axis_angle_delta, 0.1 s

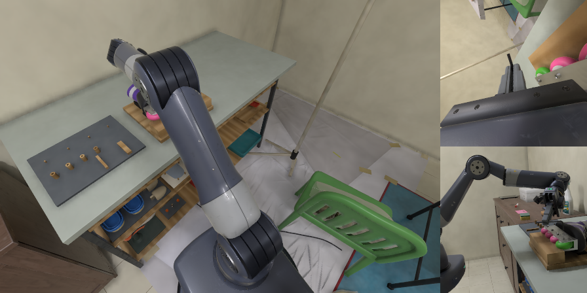R 569 -118 150, -34 -78 -53, 18 49 -85, 4. Base. Camera -4 139 560, 52 -36 -78, -55 -83 1

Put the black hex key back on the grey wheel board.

position: -0.6 3.4 0.1; rotation: 0.61 -0.75 0.25 9.4; gripper: 0.0
base: 0.0 0.0 0.0
